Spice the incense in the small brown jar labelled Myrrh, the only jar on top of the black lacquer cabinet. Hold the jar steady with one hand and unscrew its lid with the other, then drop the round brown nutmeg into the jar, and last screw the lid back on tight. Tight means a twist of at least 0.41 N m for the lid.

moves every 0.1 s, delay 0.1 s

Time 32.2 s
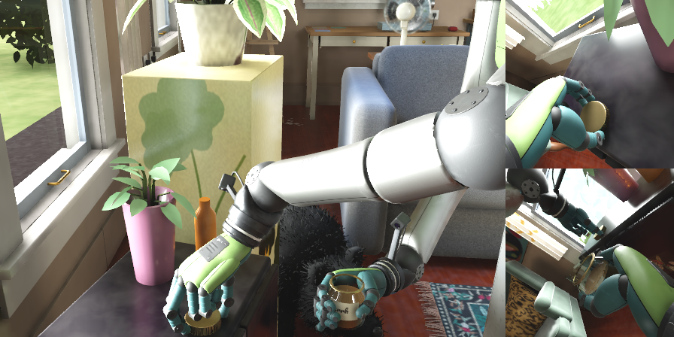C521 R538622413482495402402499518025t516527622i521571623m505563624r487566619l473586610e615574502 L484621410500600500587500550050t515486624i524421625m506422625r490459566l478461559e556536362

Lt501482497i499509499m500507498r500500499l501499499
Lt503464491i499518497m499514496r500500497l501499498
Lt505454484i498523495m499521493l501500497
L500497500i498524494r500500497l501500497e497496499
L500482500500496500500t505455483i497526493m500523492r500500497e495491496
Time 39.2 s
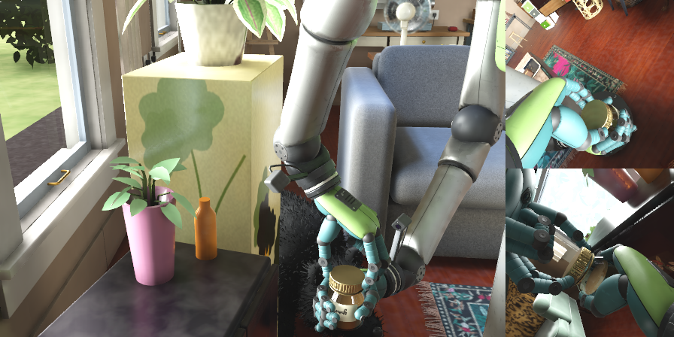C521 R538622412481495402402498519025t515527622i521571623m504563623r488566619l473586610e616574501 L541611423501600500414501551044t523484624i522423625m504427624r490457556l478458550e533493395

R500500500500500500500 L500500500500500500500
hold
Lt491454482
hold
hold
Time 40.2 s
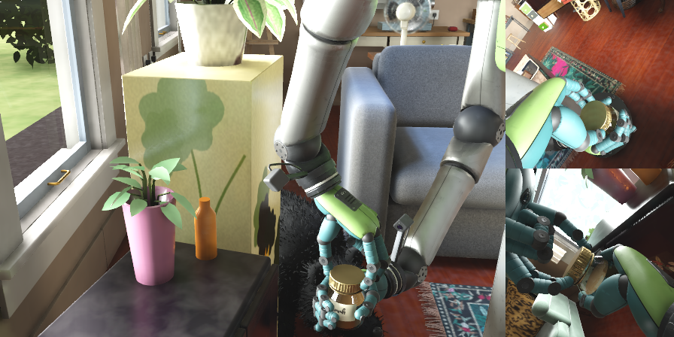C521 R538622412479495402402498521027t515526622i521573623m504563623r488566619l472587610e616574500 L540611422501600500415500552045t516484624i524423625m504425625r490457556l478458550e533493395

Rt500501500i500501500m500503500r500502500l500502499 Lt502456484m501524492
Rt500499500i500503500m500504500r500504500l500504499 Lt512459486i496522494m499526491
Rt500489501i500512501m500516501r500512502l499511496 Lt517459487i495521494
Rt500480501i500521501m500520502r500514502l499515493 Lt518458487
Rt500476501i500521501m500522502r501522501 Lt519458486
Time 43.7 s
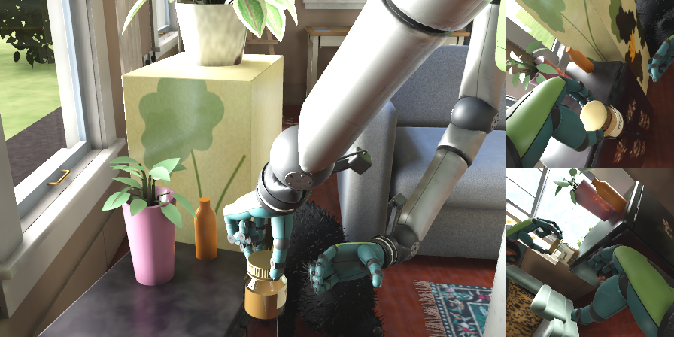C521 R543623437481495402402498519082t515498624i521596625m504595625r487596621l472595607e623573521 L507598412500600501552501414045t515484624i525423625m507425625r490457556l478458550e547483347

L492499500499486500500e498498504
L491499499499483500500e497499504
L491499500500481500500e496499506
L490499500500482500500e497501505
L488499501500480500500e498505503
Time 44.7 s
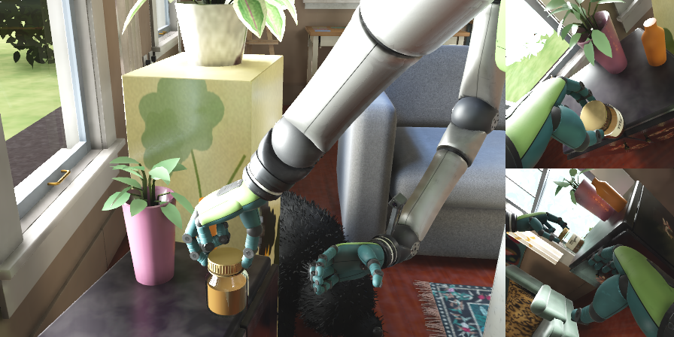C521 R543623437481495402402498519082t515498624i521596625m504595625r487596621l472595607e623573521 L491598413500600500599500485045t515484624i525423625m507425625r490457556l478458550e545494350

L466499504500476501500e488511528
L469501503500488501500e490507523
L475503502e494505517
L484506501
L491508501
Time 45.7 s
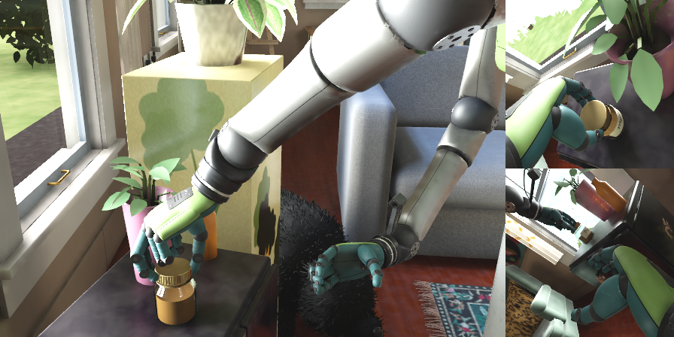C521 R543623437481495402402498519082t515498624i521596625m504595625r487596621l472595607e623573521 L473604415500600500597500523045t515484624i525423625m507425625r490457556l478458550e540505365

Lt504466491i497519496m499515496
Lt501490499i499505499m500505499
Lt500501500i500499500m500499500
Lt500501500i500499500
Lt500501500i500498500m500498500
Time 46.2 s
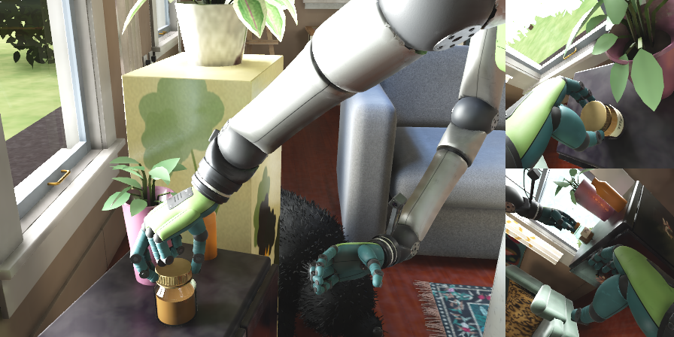C521 R543623437481495402402498519082t515498624i521596625m504595625r487596621l472595607e623573521 L473604415500600500597500523048t515486624i524422625m506424625r490457556l478458550e540505365

Lt500501500i500498500m500498500
Lt500505499i500494500m500494500r500501502l500501501
Lt500510499i500490500m500489500r500502504l500501503
Lt500507500m500492500r500503505l501502506
Lt500502501i499498500r500501506l501501503
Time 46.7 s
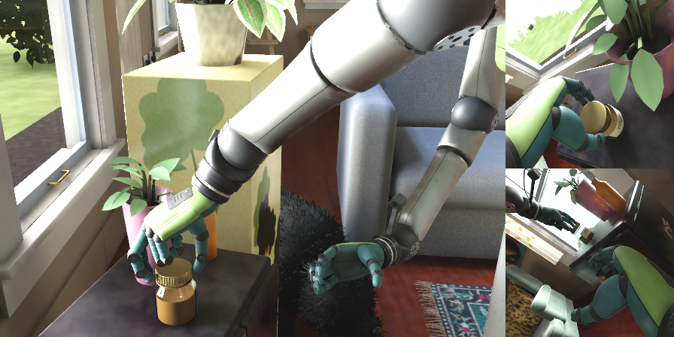C521 R543623437481495402402498519082t515498624i521596625m504595625r487596621l472595607e623573521 L473604415500600500597500523066t515495624i524413625m506414625r490458559l478459553e540505365

L500497500l501502503
L500482500t500498500r500499503l501501504
L503467499r500500502e500477488
L511459498r500500502l500500502e503470482
L519460498l500500501e506471479
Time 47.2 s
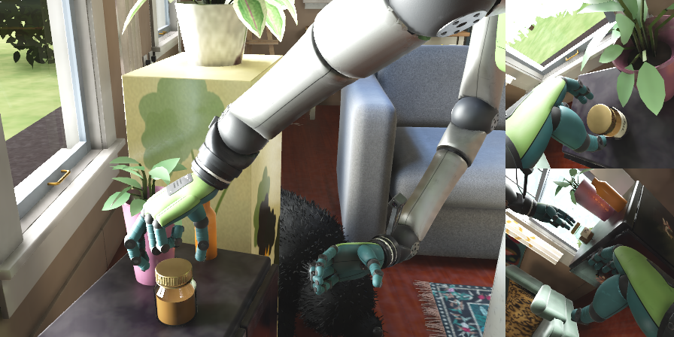C521 R543623437481495402402498519082t515498624i521596625m504595625r487596621l472595607e623573521 L474596415500600500597500523066t515494624i524413625m506413625r490459564l479461559e540500362

L524464497r500501501e508475479
L526469497e509479480
L523476497e508484483
L518481498e507487488
L510490499
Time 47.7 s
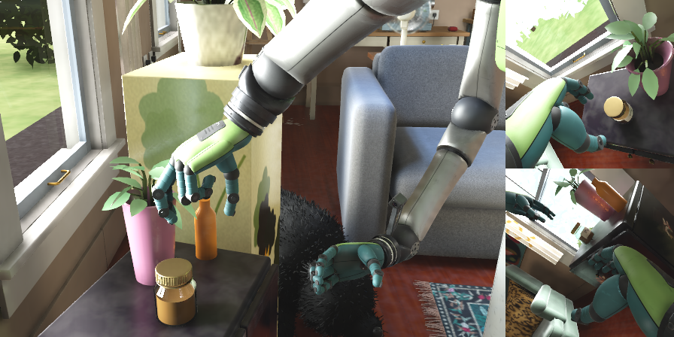C521 R543623437481495402402498519082t515498624i521596625m504595625r487596621l472595607e623573521 L486578413499600500597501523066t515494624i523413625m506413625r490460566l479461560e544487351

hold
L500500500
hold
hold
hold
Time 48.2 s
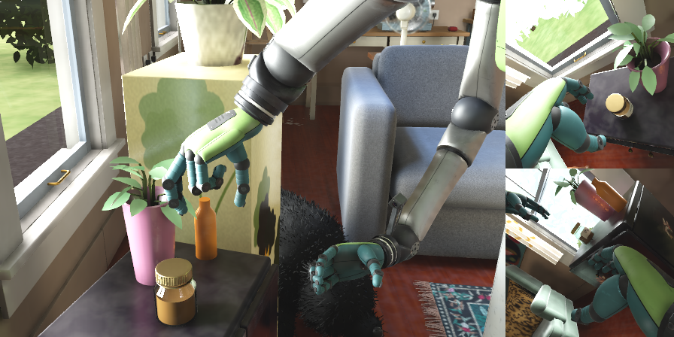C521 R543623437481495402402498519082t515498624i521596625m504595625r487596621l472595607e623573521 L488575413500600500597500523066t515494624i523413625m506413625r490460566l479461560e545485350

hold
hold
hold
hold
hold
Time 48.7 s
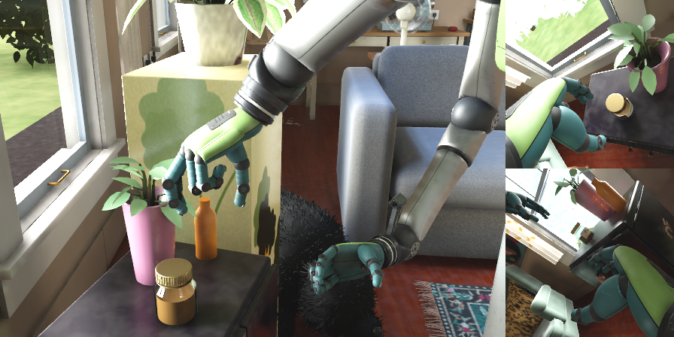C521 R543623437481495402402498519082t515498624i521596625m504595625r487596621l472595607e623573521 L488575413500600500597500523066t515494624i523413625m506413625r490460566l479461560e545485350

done
